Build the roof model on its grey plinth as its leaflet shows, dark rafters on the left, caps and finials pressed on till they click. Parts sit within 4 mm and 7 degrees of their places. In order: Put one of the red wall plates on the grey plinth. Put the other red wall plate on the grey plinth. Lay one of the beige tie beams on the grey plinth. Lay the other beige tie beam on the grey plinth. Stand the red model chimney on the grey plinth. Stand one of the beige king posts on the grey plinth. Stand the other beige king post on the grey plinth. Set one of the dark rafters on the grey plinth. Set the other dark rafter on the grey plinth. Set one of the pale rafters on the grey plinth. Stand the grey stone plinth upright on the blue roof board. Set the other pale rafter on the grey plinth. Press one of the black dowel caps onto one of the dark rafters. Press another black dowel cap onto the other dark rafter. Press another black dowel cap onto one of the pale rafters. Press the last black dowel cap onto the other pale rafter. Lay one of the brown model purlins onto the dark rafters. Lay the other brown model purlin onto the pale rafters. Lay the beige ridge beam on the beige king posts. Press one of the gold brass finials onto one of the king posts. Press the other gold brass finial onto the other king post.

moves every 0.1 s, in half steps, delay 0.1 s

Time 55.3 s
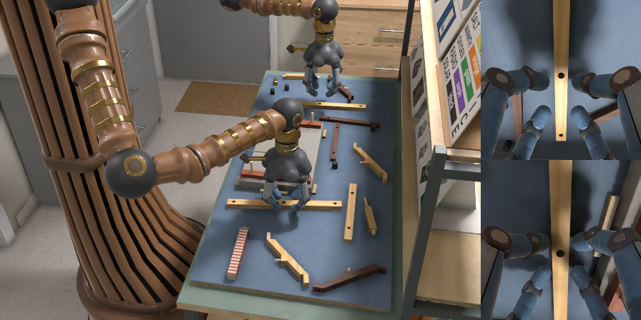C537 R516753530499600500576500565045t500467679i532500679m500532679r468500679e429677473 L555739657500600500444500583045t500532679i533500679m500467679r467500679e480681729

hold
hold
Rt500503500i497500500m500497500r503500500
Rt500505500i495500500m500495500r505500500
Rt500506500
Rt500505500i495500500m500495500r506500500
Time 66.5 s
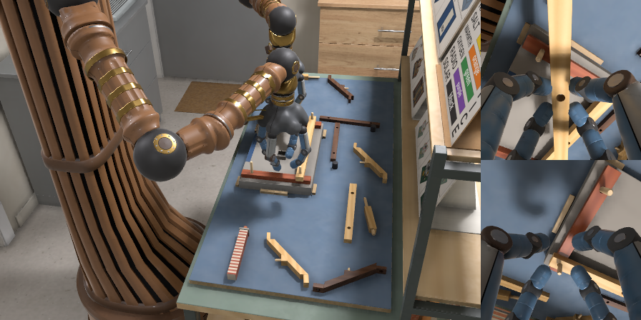C537 R513729543500600493563505577046t500468679i533500679m500532679r468500679e443664469 L515729612500600501554499584031t500526678i525499678m501475678r475501678e502673711

R465500440494568498500e459482466 L418492412498556499500e569454419
R467498439495568496500e454494474 L425492421498546499500e559456417
R465500440495568496500e453488472 L446504444499530502500e530484437
R464500442495568496500e450492475 L470514467497516501500
R464500442494568493500e450488475 L487510489497506501500
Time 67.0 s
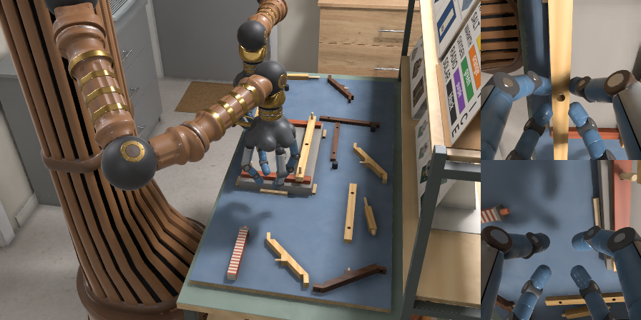C537 R504729526498599490597504523046t500468679i533500679m500532679r468500679e429661461 L496729591500600501584499554031t500526678i525499678m501475678r475501678e513666692

R464502442494568493500e450486475 L496502500
R464504437494568493500e440502484 Lm495506497r506494497
R461508434494568493500e429524495
R459512431495568492500e426524498
R458514429495566492500e434496488
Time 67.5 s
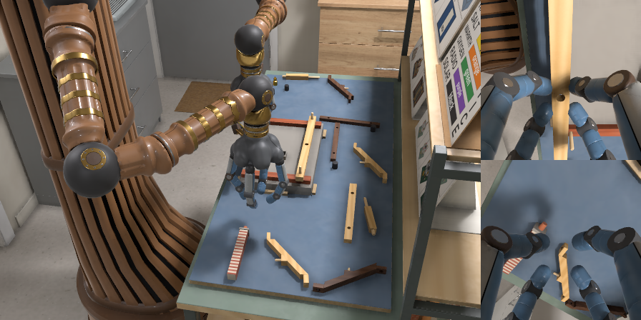C537 R494731508497599486591497458046t500468679i533500679m500532679r468500679e409663457 L495730590500600500585500553032t500525678i525499678m501474678r475501678e513667692

R457518426495562492500e433492490
R458522429494558493500e431510502 L499500504
R466520442494544493500e443518509
R476516461495528496500
R485508482496514499500
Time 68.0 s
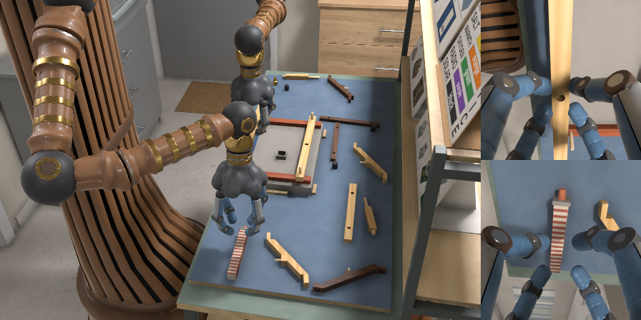C537 R484737489497599483558488420046t500468679i533500679m500532679r468500679e392665457 L495730590500600500585500553032t500525678i525499678m501474678r475501678e513667693

R495500496498504499500
hold
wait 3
R499498504
L499498504
Lt501494497r506495498
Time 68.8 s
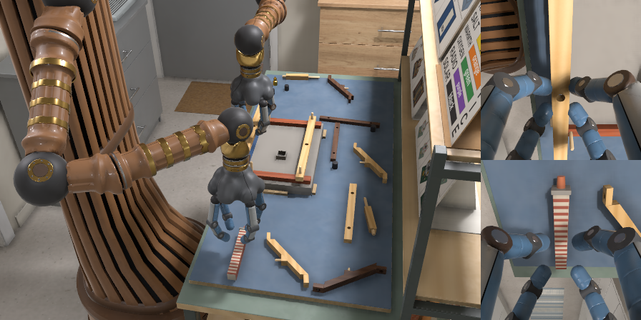C537 R484737488497598483555488417046t500468679i533500679m500532679r468500679e391665457 L495730590500600500585500553032t500525678i525499678m501474678r475501678e513667693

R499498504
hold
hold
L510504502
L522508500
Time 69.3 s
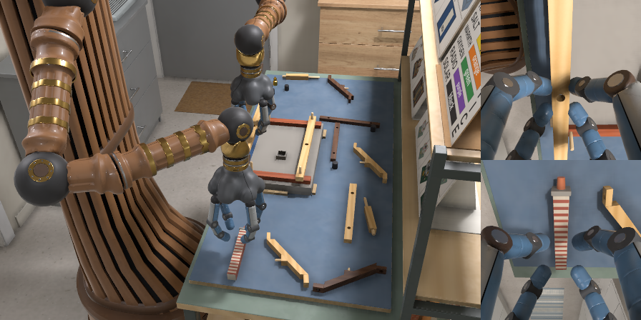C537 R484737488497598483555488418046t500468679i533500679m500532679r468500679e391665457 L496730590500600500585500553032t500525678i525499678m501474678r475501678e513667693

L522508498
L518506498500498500500
L508506501
L501504503
L499504504
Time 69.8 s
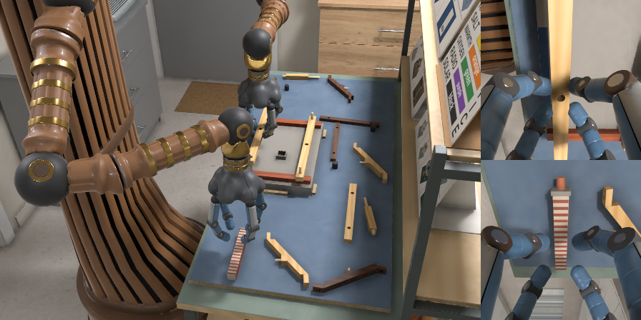C537 R484737488496598483555488418046t500468679i533500679m500532679r468500679e391665457 L501733590500600500585500553032t500525678i525499678m501474678r475501678e513667693

L499506504
L497508501
L497508501
hold
hold
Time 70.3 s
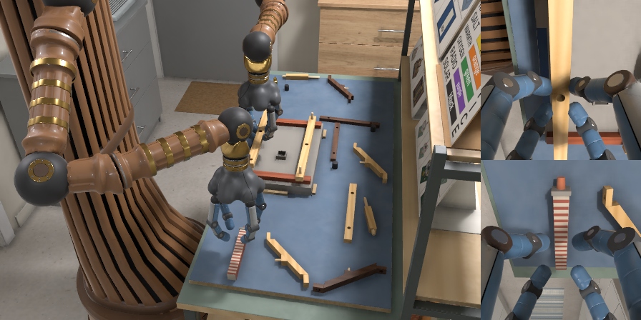C537 R484737488496598483555488418046t500468679i533500679m500532679r468500679e391665457 L500735590500600500584500553032t500525678i525499678m501474678r475501678e512667693

hold
L499512504
L499528504
L499534504
L499530504
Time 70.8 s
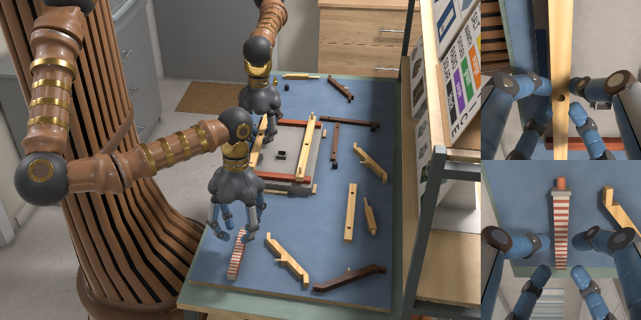C537 R484737488497598483555488417046t500468679i533500679m500532679r468500679e391665457 L500739590500600500585500553032t500525678i525499678m501474678r475501678e512668693

L499520504
L499510504t501495498i494504498m496505498r505496498
L497502503500500500500t500498499i498502499m499502499r502499499
Lt500501500i501500500m500499500r499500500
Lt500501500i501500500m500499500
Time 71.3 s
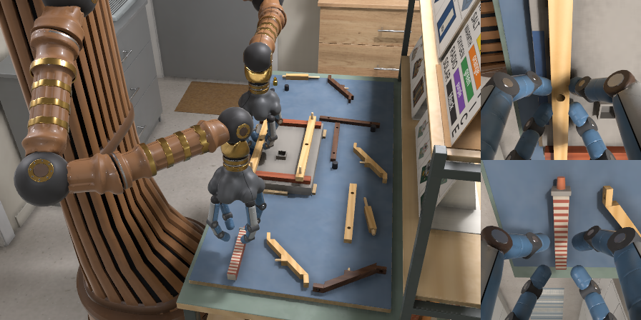C537 R484737488496598483555488418046t500468679i533500679m500532679r468500679e391665457 L500743590500600500585500553035t500527679i527498678m502473678r474502678e510670693

Lt500502500i502500500m499498500r498499500
Lt500502500i503501500m499497500r497499500
Lt500504500i504501500m499496500r496499500
Lm500497500r496499500
Lt500503499
Lt500501500m500499500r498500500
Li501501500
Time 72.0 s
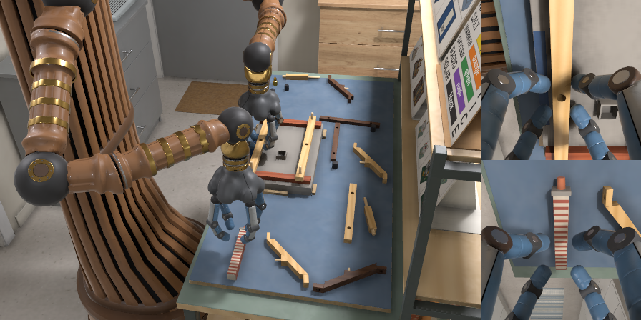C537 R484737488497598483555488418046t500468679i533500679m500532679r468500679e391665457 L500743590499600500585500553043t500532679i531499678m501469678r469501678e510670693

Li501501500m499499500r499500500
hold
Li501500500
Lr499499500
R499500504
R499518504 L499500502
R499538504
R499552504
R499558504e502518511 L499498502
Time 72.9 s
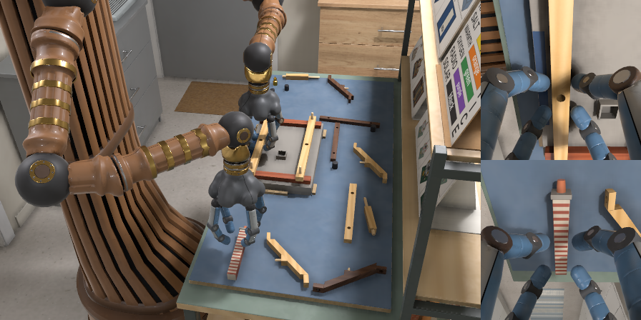C537 R484743488496598483555488417046t500468679i533500679m500532679r468500679e391668459 L500743590499600500585500553044t500532679i532500679m500468678r468500678e510670693

R497546503e504514508
R497530501e502510505
R499514504
R499504504
Rt500502500i497500500m500498500r503500500
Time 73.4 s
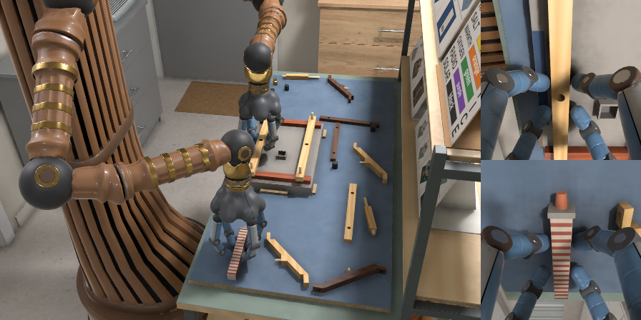C537 R484753489496598483555488417045t500468679i533500679m500532679r468500679e391670460 L500743590499600500585500553044t500532679i532500679m500468678r468500678e510670693

Rt500504500i495500500m500495500r505500500
hold
Rt500505500i495500500m500495500r505500500
Rt500504500i495500500m500495500r505500500
Rt500502500i499500500m500499500r501501500
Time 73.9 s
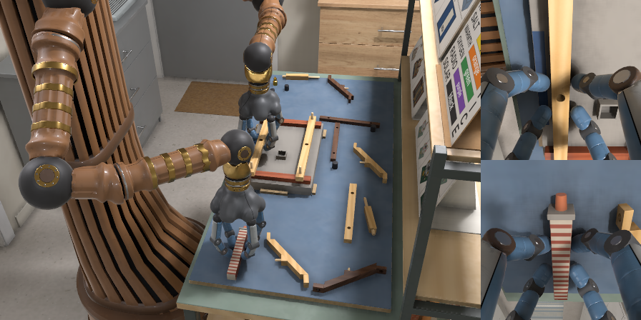C537 R484753489496598483555488418037t500472679i529500679m500528679r472499679e391670460 L500743590499600500585500553044t500532679i532500679m500468678r468500678e510670693

Rt500502498i495500497m499496497r505501497
Rt500505497i491499495m499491495r509501495
hold
hold
R499474504t500505498i494498498m498494498r507502497 L499474504
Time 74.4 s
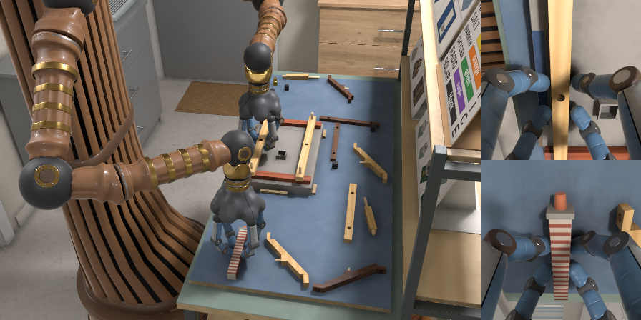C537 R484753489496598483555488417032t500473678i525501678m501525678r475498678e391670460 L500743590499600500585500553044t500532679i532500679m500468678r468500678e510670693

R499448508502500501500r507503497 L501450509
R508426524511502500500 L511432532500496500500
R517416545520502497500e512492496 L525428559500492500500
R527422570530502494500i494497497m497494497e517508506 L539438585500486500500t500501500
R535438590539504493500e519526518 L547454603500482500500
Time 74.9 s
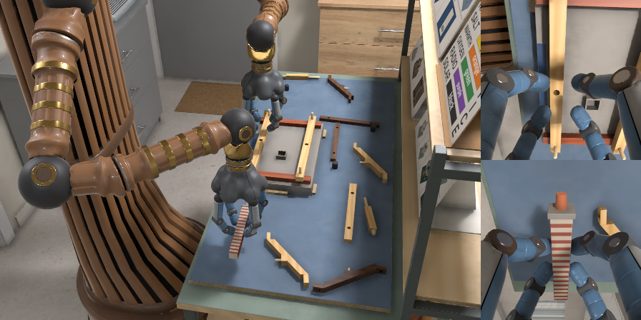C537 R487735498499600497554498416032t500474678i526501678m501525678r475499678e392669459 L506726601500600500581500558044t500532679i532500679m500468678r467500678e511663705

R539454600546506492500e518544530 L551464609499480502500
R541466601550506491500e514550537 L551468609501478503500
R541476603554506492500i494496497r507504497 L549470608502476501500
R541480603557506491500 L550470606503476499500
R542484603559506492500 L549470608502476501500
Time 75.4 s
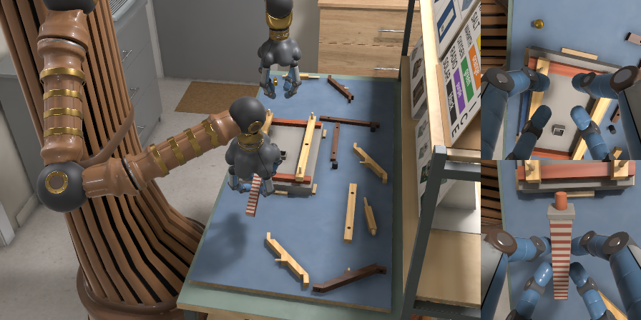C537 R499726527506590542551534421032t500474678i525501678m501525678r475499678e395683470 L520718630500600500567500574045t500533679i532500679m500468678r467500678e500657732

R542486605559506492500e511566568 L551470609502478501500
R543486608557504491500i494495497m496494497e513564573 L551470609500478500500
R543488608554504492500e515562578 L550470606500478500500
R541488607551504494500e520560582 L548472601503482499500
R542488605549504495500e522554583 L542476588503486499500
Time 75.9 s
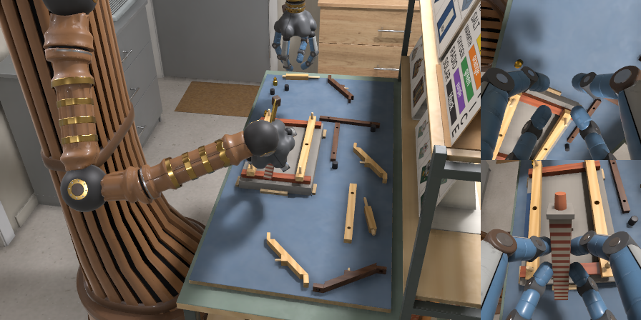C537 R511721557513558581551566445032t500474678i525501678m501525678r475499678e399700490 L534710659500600499551501586045t500533679i532500679m500468678r467500678e485650751

R539492600543504495500e524546579 L530480567502490501500
R535498590534504496500e523536569 L518486543500494500500
R523508564522502498500 L507492520
R512514537511502498500
R503510514505502498500i494494498m495494498r507505497 L497498497503500499500
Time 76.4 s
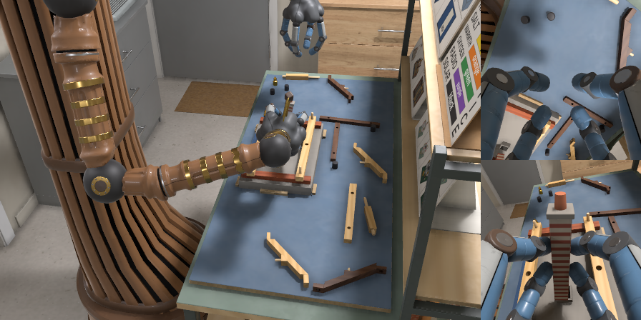C537 R519721578515534593552577463032t500474678i525501678m501525678r475499678e404708505 L539707670499600499546501589045t500533679i532500679m500468678r467500678e481647756

hold
R496500499
hold
hold
R498498499m494494497
L497498497
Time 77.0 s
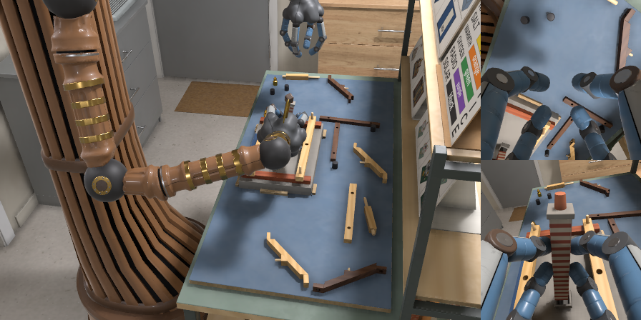C537 R519721579516533593552577463032t500474678i525501678m501525678r475499678e404708506 L539707670500600500546500589045t500533679i532500679m500468678r467500678e481647756

hold
hold
hold
R494506498500502500500
R495514496
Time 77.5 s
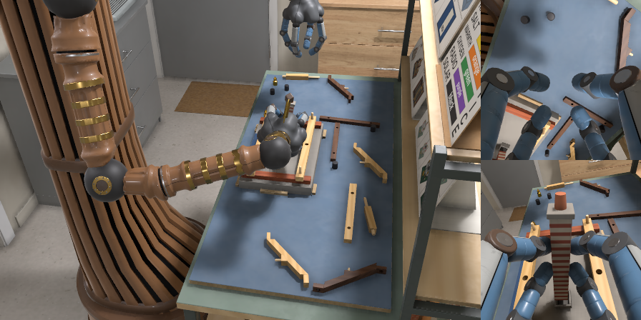C537 R519722579517533593552577463032t500474678i525501678m501525678r475499678e404709507 L539707670500600500546500589045t500533679i532500679m500468678r467500678e481647756

R495514496
R496510499
R498506499 L499498497
R498504499
R500500500
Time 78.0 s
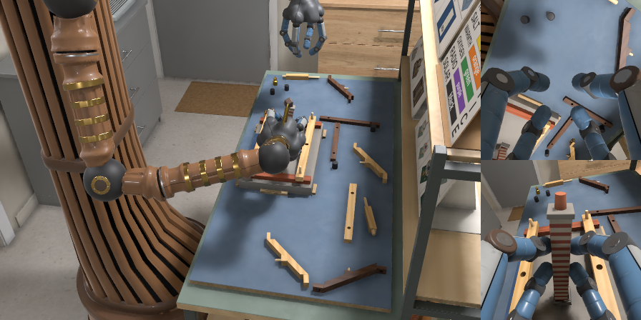C537 R519725578517533593552577463032t500474678i525501678m501525678r475499678e403709508 L539707669500600500546500589045t500533679i532500679m500468678r467500678e481647756

R501498503
R501498503
R502500501501502498500
R498502499501502496500
R494502498502500494500
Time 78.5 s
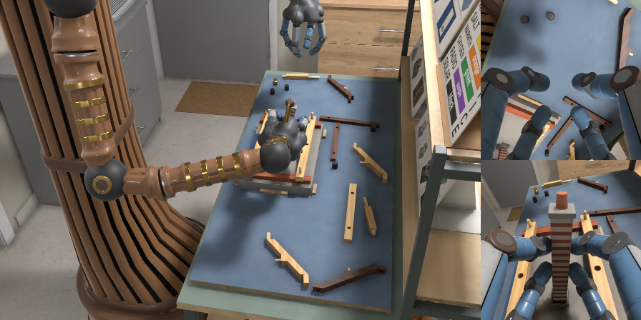C537 R520725579518533593552577463032t500474678i525501678m500525678r475498678e403710509 L539707669500600500546500589045t500533679i532500679m500468678r467500678e481647756

R489504494506500489500
R484508492510500485500
R483510489511500483500
R482510491510500485500
R488506493506500489500
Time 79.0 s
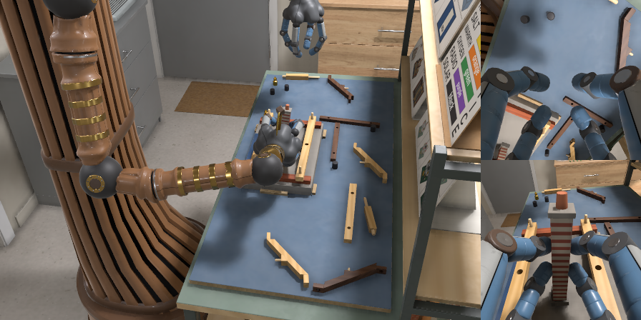C537 R517727577522523595561572468032t500474678i525501678m500525678r475498678e397713515 L539707670500600500546500589045t500533679i532500679m500468678r467500678e481647756

hold
hold
hold
hold
R497500497
R495500496
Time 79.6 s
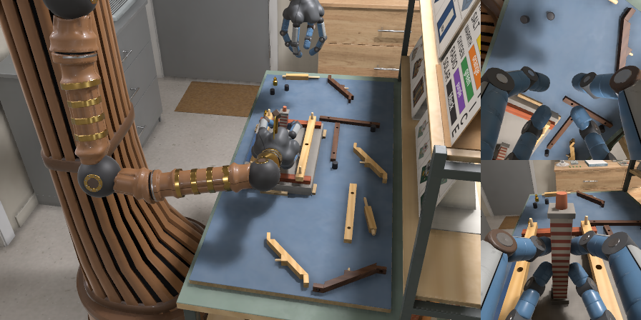C537 R517727577522522595563572469032t500474678i525501678m500525678r475498678e397713516 L539707669500600500546500589045t500533679i532500679m500468678r467500678e481647756

hold
hold
R491502495504498495500
R488506493507498492500
R491506495505500493500
